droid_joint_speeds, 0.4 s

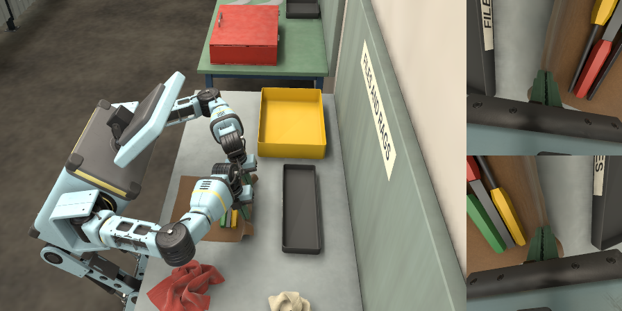R joints 137 26 -92 100 84 -87 -16, 565 -84 53, 31 0 -95, 95 0 31, 2. L joints 133 25 -88 99 83 -90 -17, 566 81 49, 29 0 -96, -96 0 -29, 2. Torso joints 295. Base. Camera 650 -1172 1276, -8 75 -65, 100 9 -3

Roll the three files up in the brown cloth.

[0.09, 0.14, -0.09, 0.74, -0.59, 0.02, 0.64, 1.00, 0.10, 0.14, -0.11, 0.73, -0.54, 0.03, 0.60, 0.99, 0.011, 0.000, 0.000, 0.000]
